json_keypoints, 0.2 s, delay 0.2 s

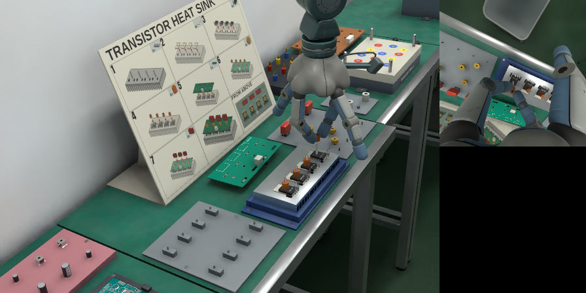R 409 190 88, 0 0 -100, 25 97 0, 8, tips 0 -14 157, 107 0 151, 0 13 157, -108 0 150. Camera -91 1048 659, 56 -65 -51, -78 -62 -6
{"arm": {"points": [409.0, 190.7, 208.4, 405.9, 177.0, 88.4, 412.8, 203.6, 88.3], "thumb": [0.0, -13.5, 157.2], "index": [107.2, 0.0, 150.7], "middle": [0.0, 13.0, 157.1], "ring": [-108.1, 0.0, 150.5]}}

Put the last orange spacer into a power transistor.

{"arm": {"points": [407.5, 191.0, 201.1, 405.5, 181.0, 81.1, 410.5, 200.4, 81.1], "thumb": [0.0, -10.4, 155.6], "index": [106.9, 0.0, 150.9], "middle": [0.0, 7.6, 154.6], "ring": [-107.7, 0.0, 150.7]}}
